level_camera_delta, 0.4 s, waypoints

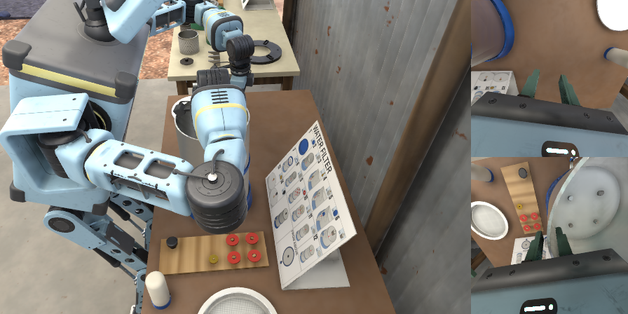R -58 648 692, -2 100 1, -15 -1 99, 25. L 9 741 1049, 0 100 0, 19 0 98, 39. Base. Camera 962, -1 69 72, 100 1 0

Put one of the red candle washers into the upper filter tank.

R504445495500501500500 L500500500
